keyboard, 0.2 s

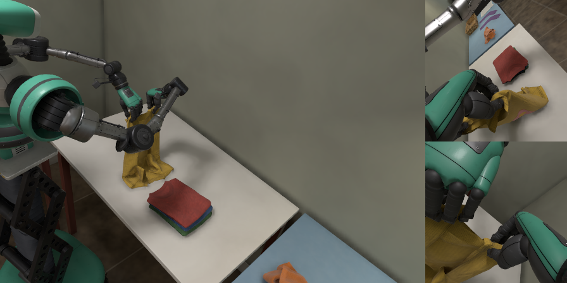R -125 887 1301, -11 99 8, -78 -14 61, 3, tips 15 30 124, 21 47 125, 4 48 126, -13 48 121, -28 49 109. L -203 884 1203, 7 100 6, -80 2 60, 0, tips 18 -45 123, 20 -62 124, 5 -53 128, -13 -51 122, -27 -53 110. Base. Camera 1197, 11 61 78, 98 -18 0

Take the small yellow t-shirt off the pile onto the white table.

R> a11 f12 w8 x3 L> a10 f11 w8 i1
